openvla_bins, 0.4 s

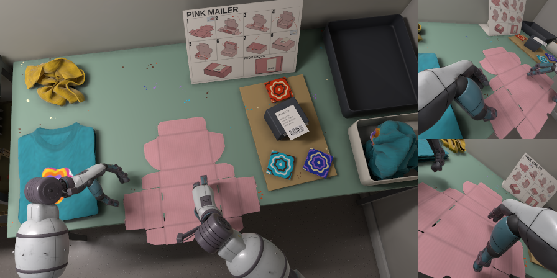R -21 224 1259, 1 31 95, -14 -94 31, 119, tips 21 -14 152, 30 130 154, 5 130 154. L -306 175 1247, 62 55 56, -21 80 -56, 70, tips 22 -13 153, 30 -103 155, 6 -103 155. Base. Camera 2106, 0 -30 -95

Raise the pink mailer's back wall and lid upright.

87 140 122 137 128 129 255 128 128 128 128 128 128 128 128 128 133 122 143 99 160 111 149 128 128 128 128 128 128 128 128 128 128 128 128
